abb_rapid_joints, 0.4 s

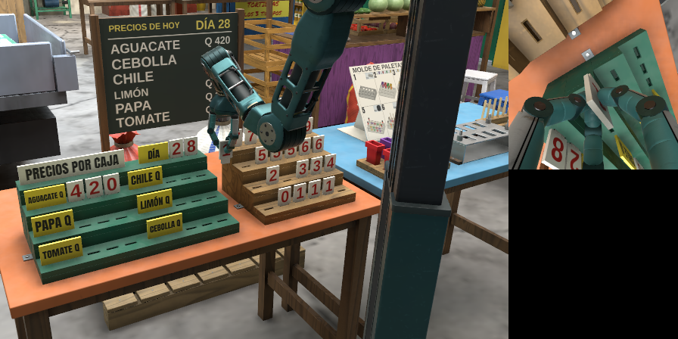R joints 39 15 108 -33 -108 -122, 349 -269 198, 5 10 -99, 35 93 11, 2, tips 0 -7 151, 12 7 152, -6 3 151. Torso joints 808. Base. Camera 60 1063 709, 14 -91 -39, -99 -16 2
MoveAbsJ [38.9,15.2,107.8,-33.2,-107.6,-122.3], vmax, fine, tool0;
g_MoveTo 1.8;
Set_thumb [0.0,-7.1,150.6];
Set_index [11.9,6.9,152.5];
Set_middle [-5.9,3.4,150.7];
Set_torso [808.3];
Set_base [0.0,0.0,0.0];

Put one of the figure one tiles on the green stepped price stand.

MoveAbsJ [26.6,24.2,94.3,-35.0,-110.3,-110.3], vmax, fine, tool0;
g_MoveTo 2.4;
Set_thumb [0.0,5.0,143.8];
Set_index [-9.4,-4.7,138.9];
Set_middle [11.3,-6.6,138.2];
